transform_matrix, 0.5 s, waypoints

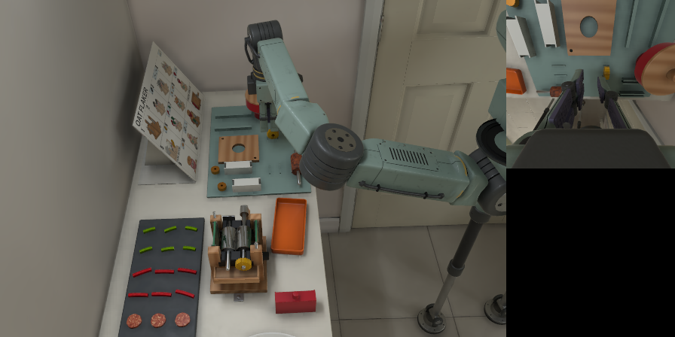R 620 -378 856, 0 0 -100, -15 -99 0, 23. Camera 781 599 1728, -8 -68 -73, -98 17 -5
matrix: 0.989 -0.149 -0.004 0.620 -0.149 -0.989 0.004 -0.378 -0.005 -0.004 -1.000 0.856; gripper: 0.023

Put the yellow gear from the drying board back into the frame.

matrix: 0.989 -0.150 -0.003 0.605 -0.150 -0.989 -0.003 -0.413 -0.003 0.003 -1.000 0.823
